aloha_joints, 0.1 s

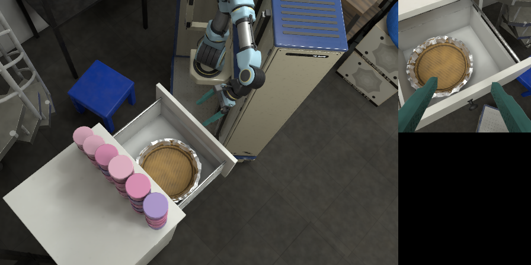R joints 24 -10 33 107 146 -75 93, 545 -185 1237, 22 -59 -78, -96 -25 -8, 80. Torso joints 623. Camera 1105 -323 2503, -35 9 -93, -1 99 10
[0.418, -0.168, 0.580, 1.873, 2.546, -1.311, 1.632, 1.00, 0.623]

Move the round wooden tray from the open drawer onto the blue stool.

[0.438, -0.237, 0.449, 1.858, 2.712, -1.335, 1.445, 1.00, 0.623]
